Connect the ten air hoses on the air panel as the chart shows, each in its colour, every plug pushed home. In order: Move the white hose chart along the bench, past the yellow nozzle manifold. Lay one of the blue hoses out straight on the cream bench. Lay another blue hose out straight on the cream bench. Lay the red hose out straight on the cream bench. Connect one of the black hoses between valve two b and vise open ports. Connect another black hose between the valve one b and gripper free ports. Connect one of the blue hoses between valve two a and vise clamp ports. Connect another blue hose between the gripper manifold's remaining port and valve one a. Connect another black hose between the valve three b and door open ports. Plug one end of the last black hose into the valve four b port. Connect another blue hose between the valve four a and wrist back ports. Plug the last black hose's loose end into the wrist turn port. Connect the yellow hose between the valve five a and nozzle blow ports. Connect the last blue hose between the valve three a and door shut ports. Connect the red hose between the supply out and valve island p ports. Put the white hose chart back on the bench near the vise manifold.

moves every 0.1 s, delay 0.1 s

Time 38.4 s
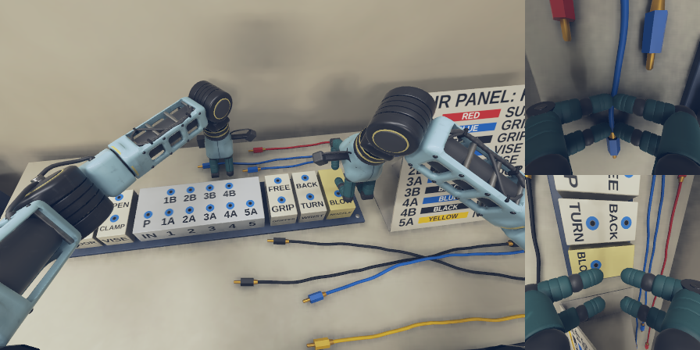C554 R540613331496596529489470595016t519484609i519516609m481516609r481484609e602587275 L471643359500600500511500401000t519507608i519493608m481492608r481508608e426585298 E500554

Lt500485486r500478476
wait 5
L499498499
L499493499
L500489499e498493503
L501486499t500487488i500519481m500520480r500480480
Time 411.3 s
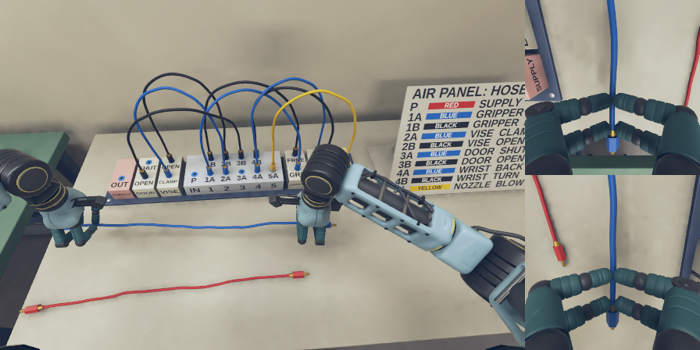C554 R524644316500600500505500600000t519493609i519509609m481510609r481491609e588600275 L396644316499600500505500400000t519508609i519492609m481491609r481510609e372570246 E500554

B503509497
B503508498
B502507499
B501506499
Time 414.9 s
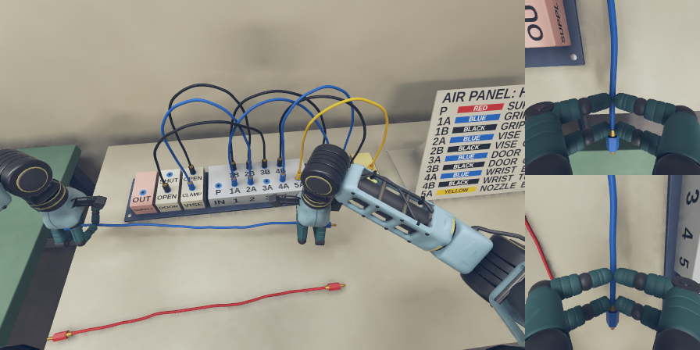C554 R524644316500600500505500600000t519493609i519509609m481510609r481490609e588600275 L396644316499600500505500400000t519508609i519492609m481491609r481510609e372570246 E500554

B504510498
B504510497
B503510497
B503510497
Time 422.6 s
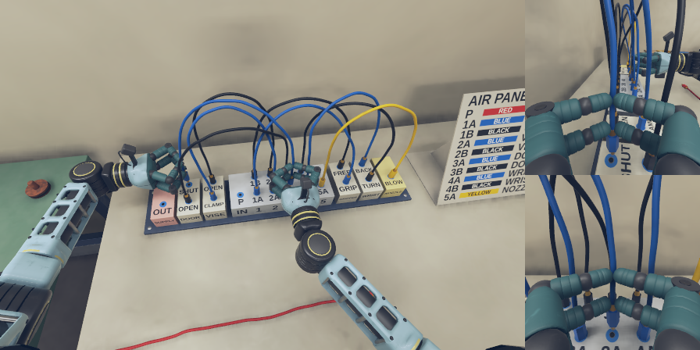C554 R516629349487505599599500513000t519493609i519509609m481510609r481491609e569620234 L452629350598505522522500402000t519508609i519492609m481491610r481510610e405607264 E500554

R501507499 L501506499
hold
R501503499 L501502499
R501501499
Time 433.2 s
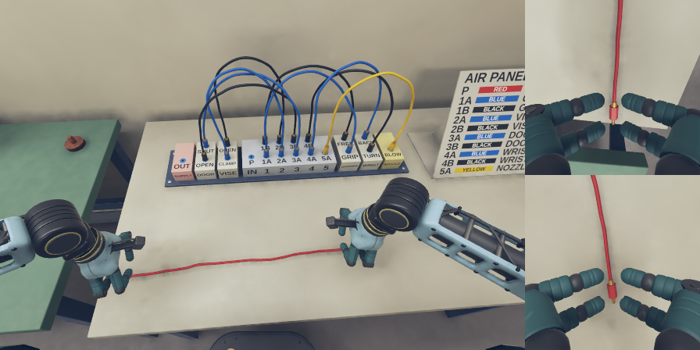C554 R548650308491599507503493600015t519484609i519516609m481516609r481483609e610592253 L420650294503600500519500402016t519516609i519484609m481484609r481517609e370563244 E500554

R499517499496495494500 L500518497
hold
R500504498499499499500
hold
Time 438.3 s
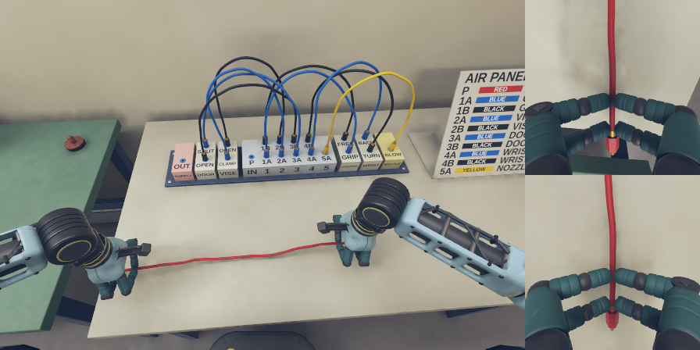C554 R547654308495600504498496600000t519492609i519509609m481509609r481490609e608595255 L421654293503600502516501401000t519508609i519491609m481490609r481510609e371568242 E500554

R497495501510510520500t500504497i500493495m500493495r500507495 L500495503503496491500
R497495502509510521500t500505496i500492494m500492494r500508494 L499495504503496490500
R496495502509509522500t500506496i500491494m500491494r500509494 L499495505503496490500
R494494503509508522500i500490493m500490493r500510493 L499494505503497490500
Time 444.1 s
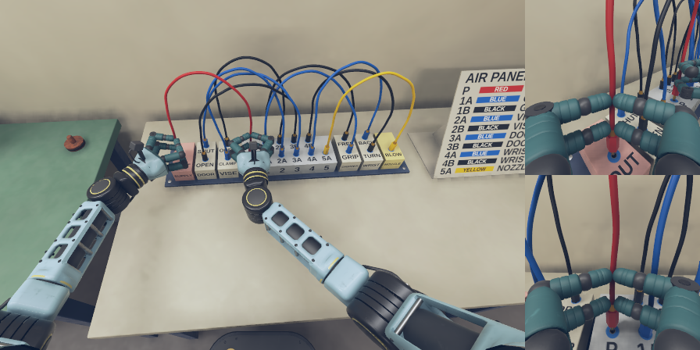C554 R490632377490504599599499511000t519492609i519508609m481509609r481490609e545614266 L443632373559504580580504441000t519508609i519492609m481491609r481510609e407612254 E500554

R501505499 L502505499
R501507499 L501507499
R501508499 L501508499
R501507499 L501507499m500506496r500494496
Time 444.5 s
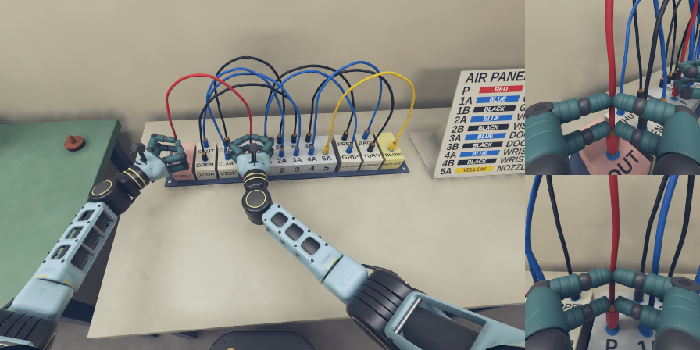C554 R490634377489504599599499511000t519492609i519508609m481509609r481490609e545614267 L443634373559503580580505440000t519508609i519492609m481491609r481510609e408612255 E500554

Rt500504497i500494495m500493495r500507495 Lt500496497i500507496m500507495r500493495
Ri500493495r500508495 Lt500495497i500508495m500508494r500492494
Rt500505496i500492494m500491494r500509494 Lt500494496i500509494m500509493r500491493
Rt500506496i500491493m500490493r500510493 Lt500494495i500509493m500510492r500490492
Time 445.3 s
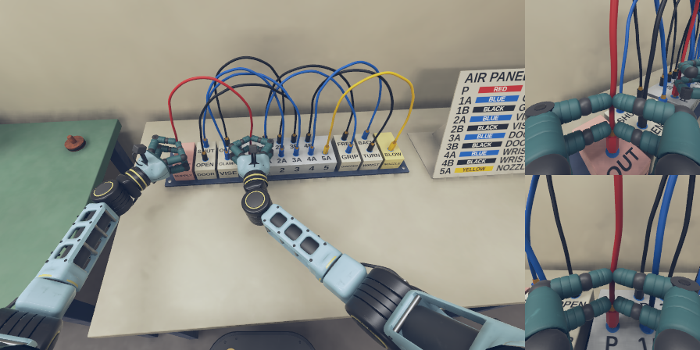C554 R490635378489504599599499511000t519493608i519508609m481508609r481491609e545614268 L443635374559504580580505440000t519507609i519492608m481491609r481509609e409612256 E500554

R502510499i500478476 L500510499t500485485r500478476
R502513499t500514487i500479478m500480479r500521479 L500514499
R502516499t500513489i500481482m500482482r500519482 L500516499
R501516500t500512490i500482484m500483484r500517484 L500516500t500486487i500519480m500520479r500480480
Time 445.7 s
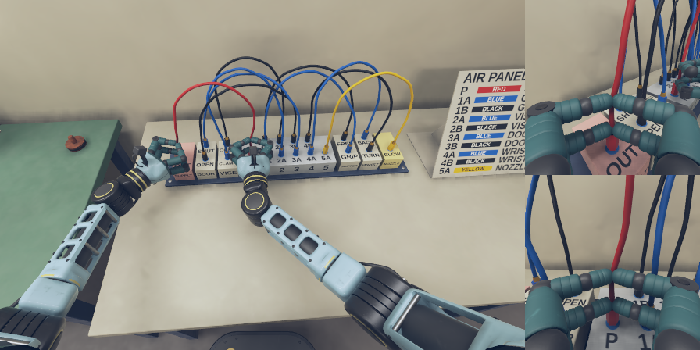C554 R490636378489503599599499511000t519493608i519507608m481507608r481492608e544613269 L442636374560503580580505440000t519507608i519493608m481492608r481508608e409613258 E500554

R501515503t500512489i500482483r500518483 L501516502t500488489i500517483m500518483r500482483
R500513504i500481482m500482482r500518482 L501515503t500489490i500516485m500517485r500484485
R501513504r500519482 L502512504t500489491i500515486m500516486r500485486
R501509504t500513488i500481481m500481481r500519481 L502509504t500491493i500513489m500514489r500487489
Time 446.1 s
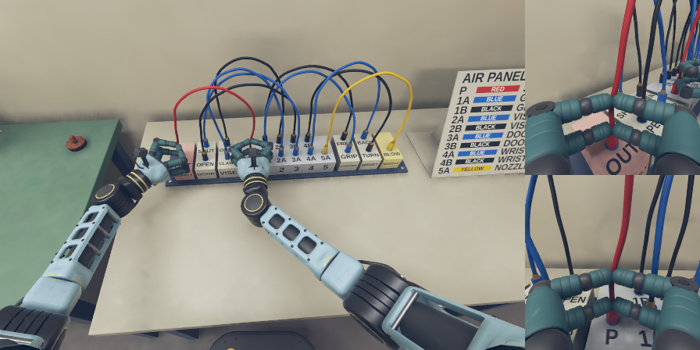C554 R490637379489503599599499511000t519493608i519507608m481507608r481492608e544613271 L442637375559503580580505441000t519507608i519493608m481492608r481508608e410613259 E500554

R501502503i500480480 L501502503t500493495i500510492m500511492r500490492
R501498502t500514487m500481480r500520480 L501498502t500494496i500508494m500508494r500492494
Ri500480479m500480479r500520479 Lt500496498i500505497m500505497r500495497e495499497
Rt500513488i500480480m500481481r500519481 Lt500497499i500503498m500504498r500497499
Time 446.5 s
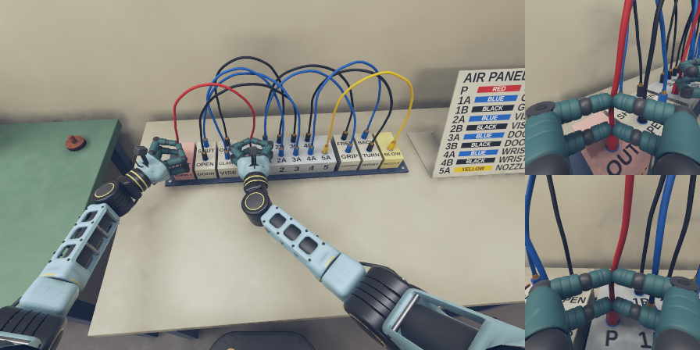C554 R490637378489505599599499511000t519493608i519507608m481507608r481492608e544613269 L443637374559504580580505440000t519507609i519493609m481491608r481508608e410613257 E500554

Rt500512489i500482483m500483484r500517484 Lt500497498r500497498
Rt500510491i500484486m500485487r500515487
Rt500509493i500487489m500488490r500513490
Rt500508495i500488491m500489492r500511492
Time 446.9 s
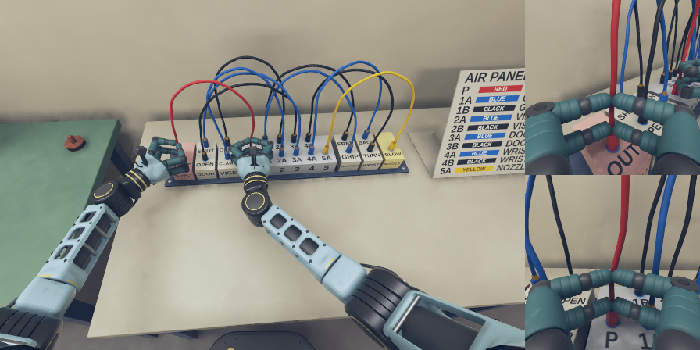C554 R490637377489504599599499511000t519493608i519507608m481507608r481492608e545614267 L443636373559504580580505441000t519507609i519492609m481491609r481509608e409612256 E500554

R501500499t500504496i500492493m500493494r500508494 L501500499t500499498i500502498m500502498r500498499
Rt500498499i500500498m500501498r500500498 Lt500504499i500497499m500497499r500503500
R502500498t500492500i500507500m500507501r500494500 L500500498t500507500i500493500m500494500r500506501
R502500496t500492501i500508500m500508501r500493501 L499500497t500507500i500493500m500494501r500507501
R504499482t500493501i500507501m500508502r500492502e510507488 L491498486
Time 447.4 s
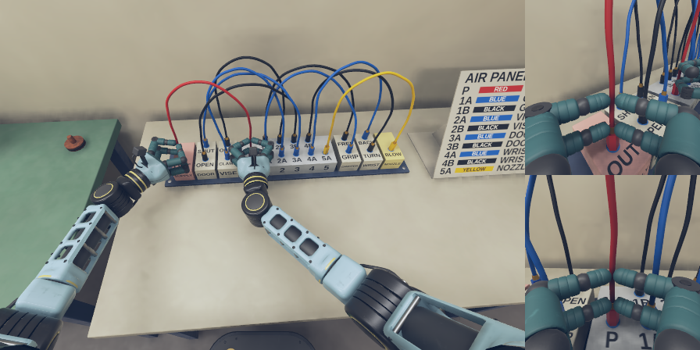C554 R490637377489504599599499511003t519490608i519510608m481510607r481490607e545614267 L443637373559504580580504440006t519511609i519489609m481489608r481511609e409612255 E500554

R505497465t500497501i500504501m500504501r500496501e516513475 L482497473i500498500
R506496451i500501500m500501500e520516463 L475496462m500499500r500501500
R506495446t500501500e520515460 L473495459
R505496459 L480496469
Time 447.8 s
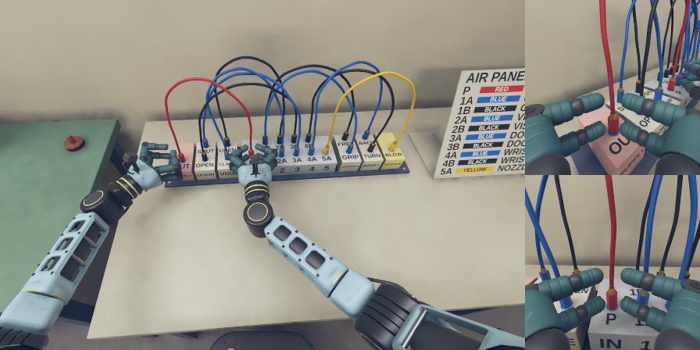C554 R491636368489504599599499511016t519484609i519516609m481516609r481484609e549617259 L438636366559504580580504441015t519516609i519484609m481485609r481516609e405612248 E500554

R504498477 L489498483
hold
hold
R501500499
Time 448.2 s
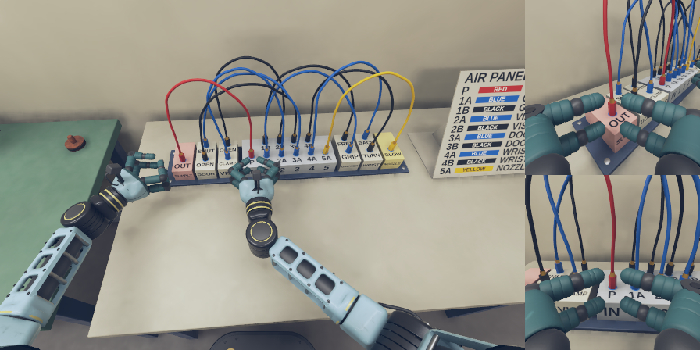C554 R492635359489504599599499511015t519485609i519516609m481516609r481484609e553620253 L433635359559504580580505441015t519516609i519484609m481485609r481516609e402611242 E500554

hold
hold
hold
L500499499
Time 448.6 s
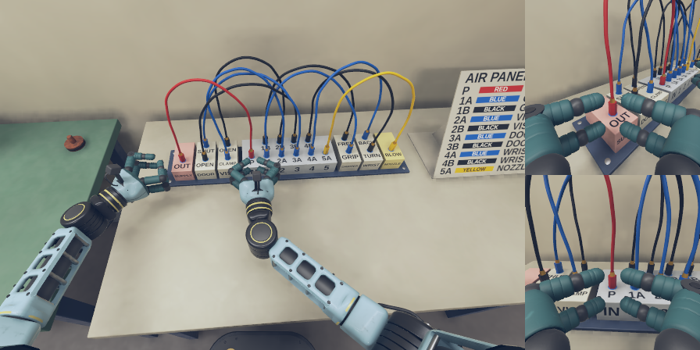C554 R492635359489504599599499511015t519485609i519516609m481516609r481484609e553620252 L432635359559504580580505440015t519516609i519484609m481484609r481516609e402611242 E500554

hold
L500499498
hold
hold
hold
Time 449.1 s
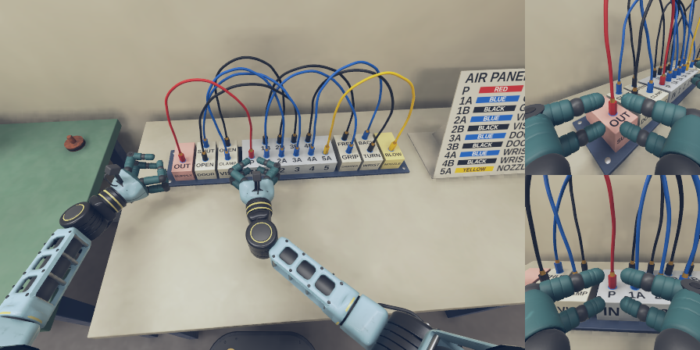C554 R492636359489504599599499511015t519485609i519516609m481516609r481484609e553620252 L432635359559504580580505440015t519516609i519484609m481484609r481516609e402611241 E500554

R512498500500497502500 L486495508501495505500
R522496501501494504500 L471490517502490510500
R533493501501491505500 L460481525503485514500
R537490500501489506500 L458474529503483516500
R539486498500488506500 L460465531504483515500
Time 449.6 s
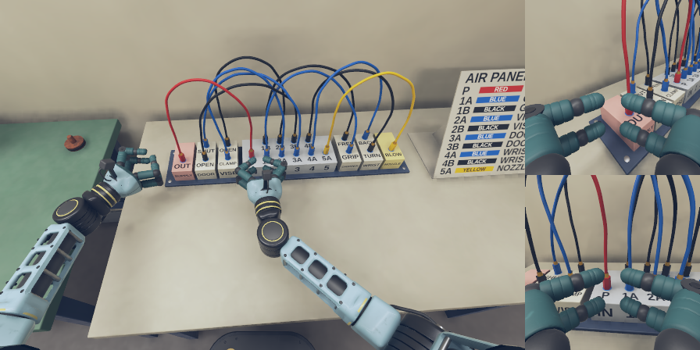C554 R497635359484503599599502516015t519485609i519516609m481516609r481484609e559620251 L425633363552507585584512447015t519516609i519484609m481484609r481516609e400610243 E500554

R540483497500486506500 L464457531505484513500
R540479495500486506500 L471448531507486511500e477478518
R540476493500485506500e555483495 L478442530508488509500
R538473491500485506500e553479495 L488437529508491506500
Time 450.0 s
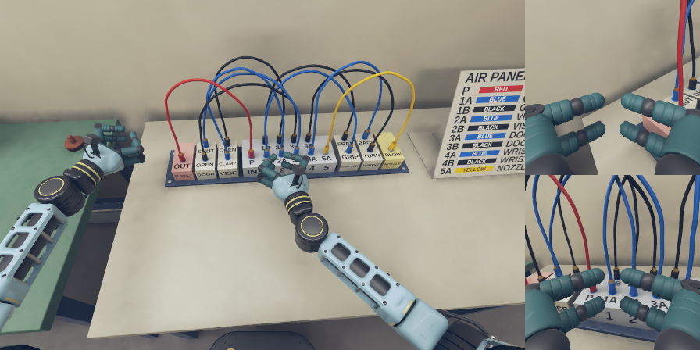C554 R509630358470502595595509530015t519485609i519516609m481516609r481484609e575618248 L412621374536509593589527463015t519516609i519484609m481484609r481516609e394605247 E500554

R536471490500485505500e549477494 L495435526508494503500
R533470488500485504500e543477491 L504433523508497500500
R530469486500485503500 L510432519508499498500
R528468485500485502500 L517432515508502497500
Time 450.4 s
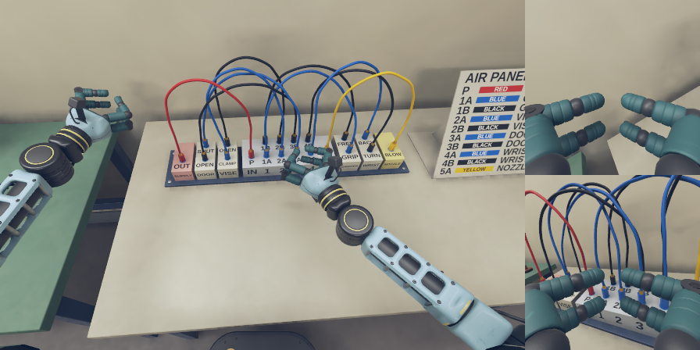C554 R520621355455501589588515545015t519485609i519516609m481516609r481484609e592611246 L409601384528502596590535474015t519516609i519484609m481484609r481516609e386595254 E500554

R527468484499485501500 L522433512508504495500
R525468483499486500500 L526434508507507494500
R524467482499486499500 L530435505506509493500
R523468481499486499500 L533437501504511492500
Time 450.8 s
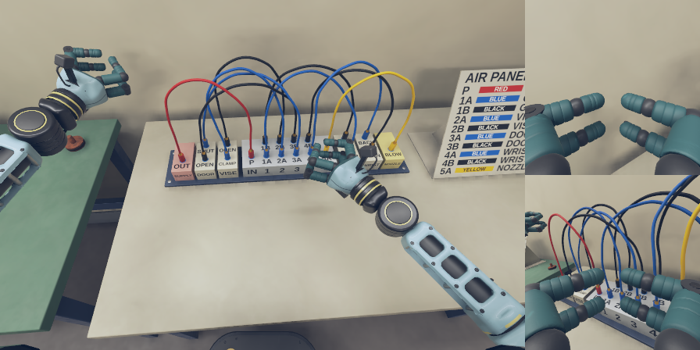C554 R529611350440501580579517559015t519485609i519516609m481516609r481484609e599607238 L416579389530492595591532474015t519516609i519484609m481484609r481516609e382586261 E500554

R523468479499486498500 L536439497503512492500
R523469478499486497500 L539440493501514491500
R522470477499486496500 L540442489500516491500
R523470476498487495500 L542444484498518491500
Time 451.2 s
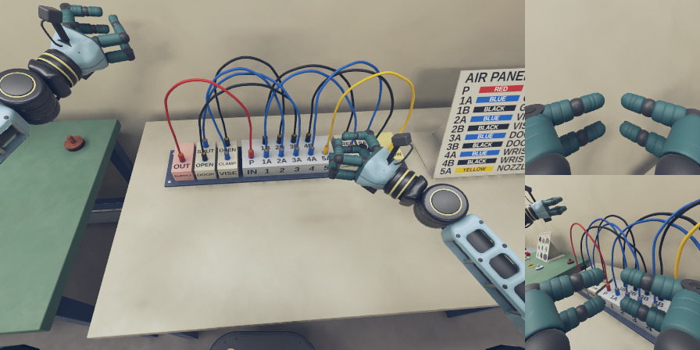C554 R536601343429504570570516570015t519485609i519516609m481516609r481484609e605601234 L427559388541486590590525463015t519516609i519484609m481484609r481516609e380576267 E500554

R523471474498487494500 L543447480496519492500
R524472473497487493500 L544451476493520492500
R524473472497487492500 L543455472491521493500
R526475472497489491500 L541461468488521494500
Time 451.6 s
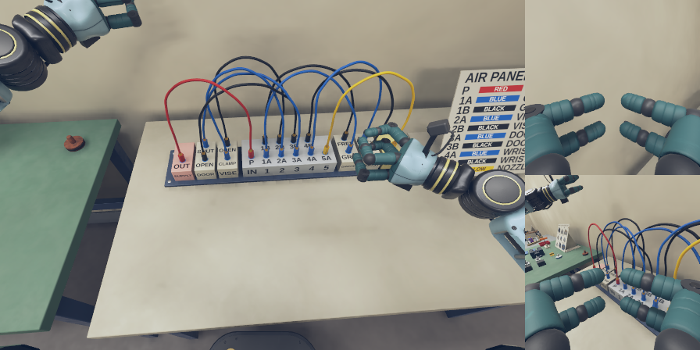C554 R542592335420511559560514579015t519485609i519516609m481516609r481484609e611593230 L441542383557484581582515445015t519516609i519484609m481484609r481516609e378565270 E500554

R526476472497490490500 L538466466486521495500e499474503
R527478473496491490500 L534472464484519497500e499477501
R527480473496492490500 L531477463482518498500
R527481473496493490500 L526482463481516500500
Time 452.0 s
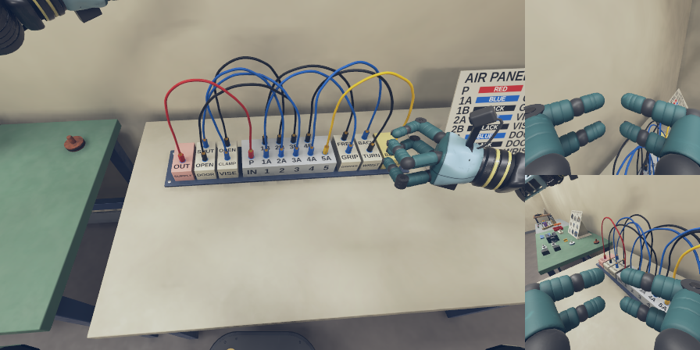C554 R550585325415522548551511585015t519485609i519516609m481516609r481484609e615586225 L454531372573491568568501427015t519516609i519484609m481484609r481516609e377556271 E500554

R527483474496494490500 L522486464481514500500
R520488482497496492500 L514491473486510501500
R512494490
hold
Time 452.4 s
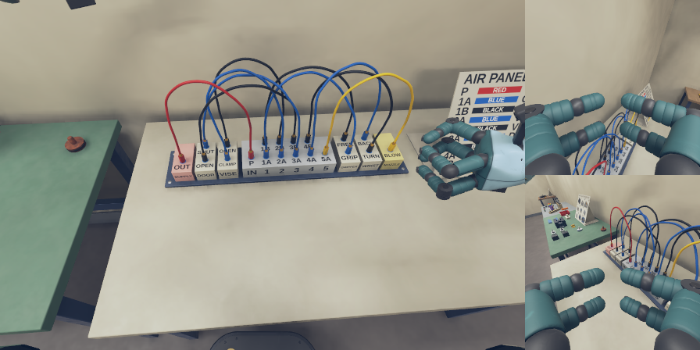C554 R558580317415533541546510588015t519485609i519516609m481516609r481484609e615584222 L461526361583503556556485419015t519516609i519484609m481484609r481516609e376551270 E500554

L500500499499501500500
L500499499
hold
hold
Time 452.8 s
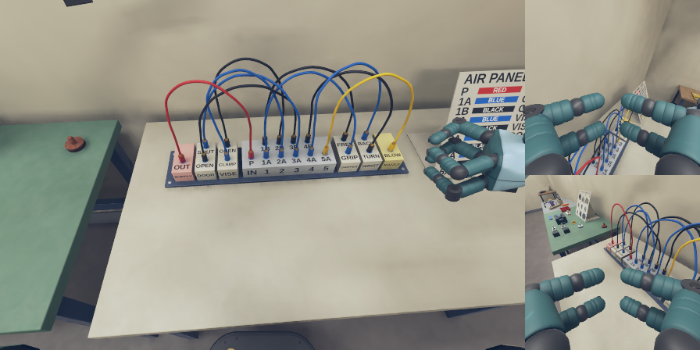C554 R559580316415535540546510588015t519485609i519516609m481516609r481484609e615583222 L462526360584505554554482418015t519516609i519484609m481484609r481516609e377550270 E500554

hold
L500500499
hold
R499499500
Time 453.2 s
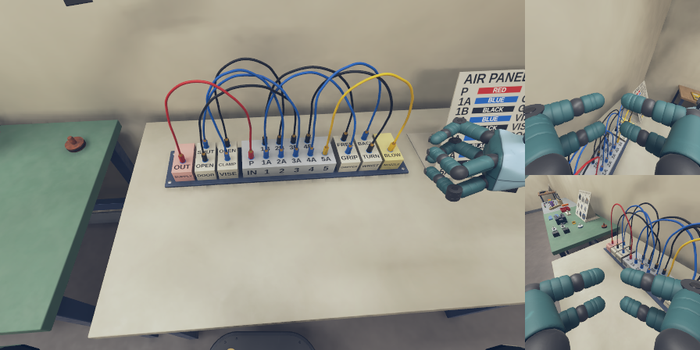C554 R560580316415535540546510588015t519485609i519516609m481516609r481484609e615583222 L462526360584505554554483418015t519516609i519484609m481484609r481516609e376550270 E500554

L499500499
hold
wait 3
Lt500505507i500495507m500494507r500505507
Lt500520519i500479519m500479519r500520519
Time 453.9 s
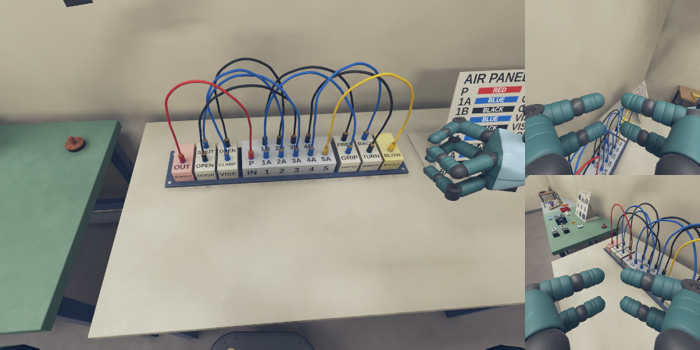C554 R559580317415535540546510588015t519485609i519516609m481516609r481484609e615583222 L462526360584505554554483418015t519516609i519484609m481484609r481516609e377550270 E500554

Lt500537522i500461522m500461522r500538522
Lt500541513i500460515m500460515r500540515
Li500468504m500468504r500532504
Lt500515499r500518499
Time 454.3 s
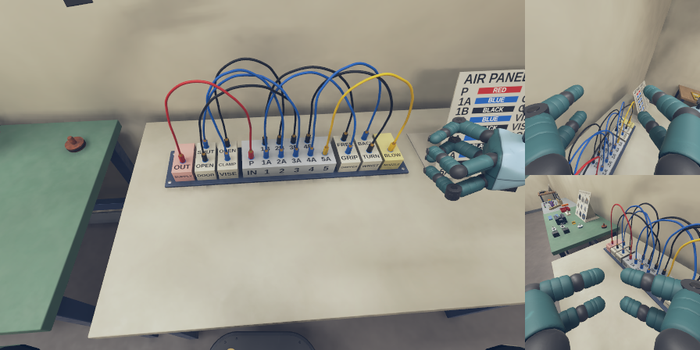C554 R559580317415535540546510588015t519485609i519516609m481516609r481484609e615583222 L462526360584505554554483418084t519551632i519451632m481451632r481548632e377550270 E500554

Li500492499m500492499
hold
hold
Rt500494507i500505507m500505507r500495507
Rt500480518i500521519m500520519r500480519
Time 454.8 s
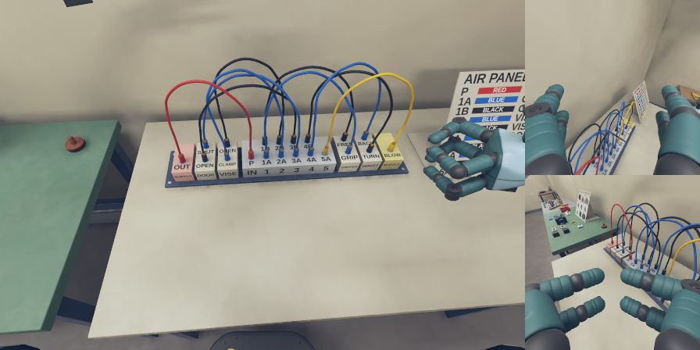C554 R559580317415535540546510588015t519485609i519516609m481516609r481484609e615583222 L462526360584505554554483418112t519566631i519434631m481434631r481566631e377550270 E500554

Rt500463521i500539522m500539522r500462522
Rt500459513i500540515m500540515r500460515
Ri500532505m500532505r500468505
Rt500485500
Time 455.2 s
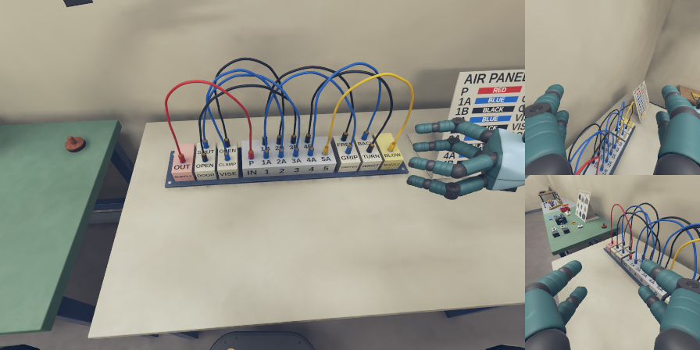C554 R559580317415535540546510588083t519449632i519548631m481548631r481452632e615583222 L462526360584505554554483418112t519566631i519434631m481434631r481566631e377550270 E500554

Rm500508499r500492499
hold
hold
B501497500
